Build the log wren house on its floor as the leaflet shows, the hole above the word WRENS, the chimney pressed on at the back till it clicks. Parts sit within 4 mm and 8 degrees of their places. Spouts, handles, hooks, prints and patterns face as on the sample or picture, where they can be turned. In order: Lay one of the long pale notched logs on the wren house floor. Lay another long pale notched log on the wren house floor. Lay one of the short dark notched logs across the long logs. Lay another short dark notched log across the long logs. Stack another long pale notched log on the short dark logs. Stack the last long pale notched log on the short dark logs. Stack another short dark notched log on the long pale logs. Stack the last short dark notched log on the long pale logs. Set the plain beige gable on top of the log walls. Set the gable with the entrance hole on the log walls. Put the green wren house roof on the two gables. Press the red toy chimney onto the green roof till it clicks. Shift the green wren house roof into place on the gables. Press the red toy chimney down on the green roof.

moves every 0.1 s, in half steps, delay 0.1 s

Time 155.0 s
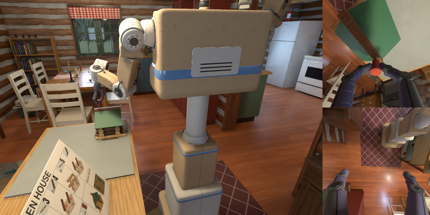C524 R615523531500600500403500476126t500426646i500574647e643447479 L399605507476597508471501404013t500514645i500484646e452571461

L500506500
L500512500502502501500
L498516499
L499514497
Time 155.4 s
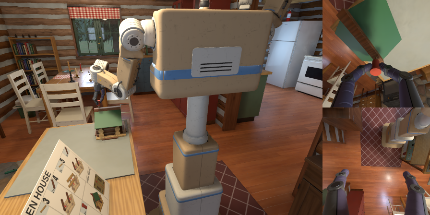C524 R615523531500600500403500476126t500426646i500574647e643447479 L399607508475596509471501404013t500514645i500484646e452571460

L501512498
L501512498
L501512498
L499512497
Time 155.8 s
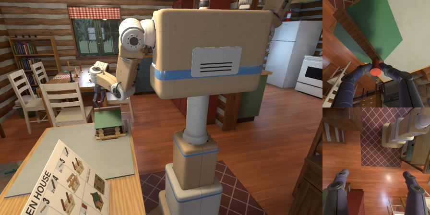C524 R615523531500600500403500476126t500426646i500574647e643447479 L399609507475596509471501404013t500514645i500484646e451572458

hold
hold
hold
L501506498
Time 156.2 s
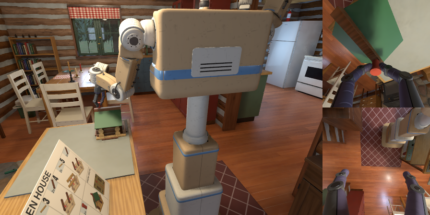C524 R615523531500600500403500476126t500426646i500574647e643447479 L399610507475596509471501404013t500514645i500484646e450572457

L501510498
L501514498
L500514500
L500518500
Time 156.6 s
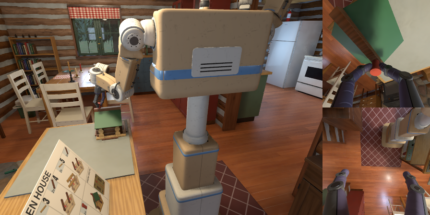C524 R616523531500600500403500476126t500426646i500574647e643447480 L399611507475596509471501404013t500514645i500484646e449572456

L498522499
L498524499
L500528500
hold
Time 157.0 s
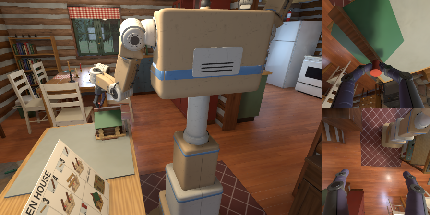C524 R616523531500600500403500476126t500426646i500574647e642447480 L399612508474596509471501404012t500514645i500485645e448572455

hold
Li500524487
Lt500487493i500518491
L498508499t500490496i500513495
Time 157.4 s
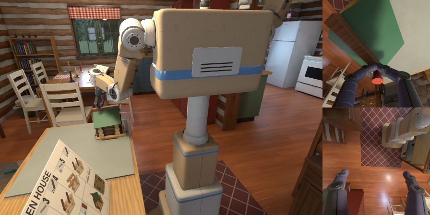C524 R616523531500600500403500476126t500426646i500574647e642447480 L399614508475596509471501404000t500507642i500496641e448572454

L497504498t500493498i500509497
L497500498t500491497i500511496
L497496498t500501503i500496505
L497494498
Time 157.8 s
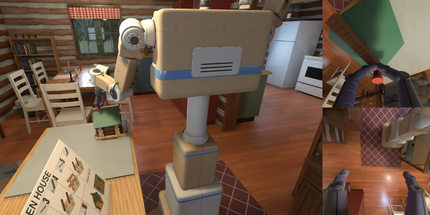C524 R616523531500600500403500476126t500426646i500574647e642447480 L399613508475597509471501404000t500507644i500496642e448573454

Lt500499502i500498504
Lt500496500i500501502
Lt500493497i500507497
Lt500483492i500521489
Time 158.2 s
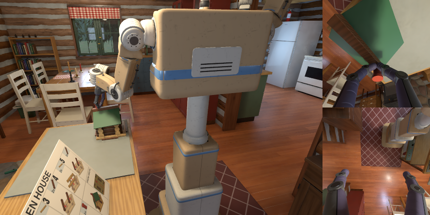C524 R616523531500600500403500476126t500426646i500574647e643447480 L399612507475596509471501404000t500508647i500494646e449572455

Lt500476486i500531480
L498502499t500481490i500524486
Lt500481489i500525485
Lt500482491i500523487
Lt500486493i500518490
Lt500494496i500509495
L501500498t500509499i500491499
